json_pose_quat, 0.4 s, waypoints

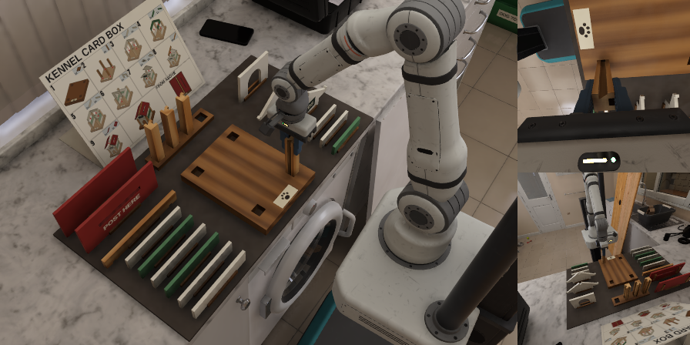R 417 -45 147, -4 -3 -100, 100 -7 -4, 26. Base. Camera 25 716 1213, 32 -49 -81, -84 -54 0
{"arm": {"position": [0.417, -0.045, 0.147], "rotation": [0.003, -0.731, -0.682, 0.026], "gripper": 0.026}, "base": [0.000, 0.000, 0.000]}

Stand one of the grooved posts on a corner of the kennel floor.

{"arm": {"position": [0.412, -0.051, 0.138], "rotation": [0.001, -0.731, -0.682, -0.001], "gripper": 0.000}}
